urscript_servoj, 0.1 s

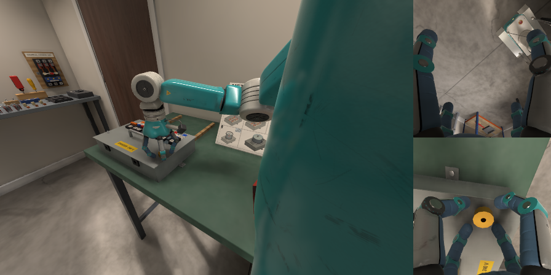R joints 27 41 -26 96 -131 101 159, 441 -332 89, 1 0 -100, 60 80 0, 43, tips 0 -28 123, 29 0 123, 0 28 124, -28 0 123. L joints 96 53 -64 83 -76 107 -37, 493 217 448, 0 0 -100, 0 -100 0, 126, tips 0 73 123, 73 0 123, 0 -73 123, -73 0 123. Torso joints 597. Base. Head -60 30. Camera 121 -78 366, 43 -75 -50, -87 -50 0
servoj([0.4727, 0.7181, -0.4504, 1.6815, -2.2861, 1.7612, 2.7753]) # right
rq_move(168) # right
set_thumb([0.000, -0.028, 0.123]) # right
set_index([0.029, 0.000, 0.123]) # right
set_middle([0.000, 0.028, 0.124]) # right
set_ring([-0.028, 0.000, 0.123]) # right
servoj([1.6786, 0.9321, -1.1172, 1.4481, -1.3349, 1.8602, -0.6440]) # left
rq_move(0) # left
set_thumb([0.000, 0.073, 0.123]) # left
set_index([0.073, 0.000, 0.123]) # left
set_middle([0.000, -0.073, 0.123]) # left
set_ring([-0.073, 0.000, 0.123]) # left
set_torso([0.597])
set_base([0.000, 0.000, 0.0000])
set_head([-1.0467, 0.5228])

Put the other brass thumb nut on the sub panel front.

servoj([0.4834, 0.7276, -0.4387, 1.7058, -2.2680, 1.7915, 2.7864]) # right
rq_move(171) # right
set_index([0.027, 0.000, 0.124]) # right
set_middle([0.000, 0.027, 0.124]) # right
set_ring([-0.029, 0.000, 0.123]) # right
set_base([0.000, 0.000, 0.0004])
set_head([-1.0457, 0.5227])
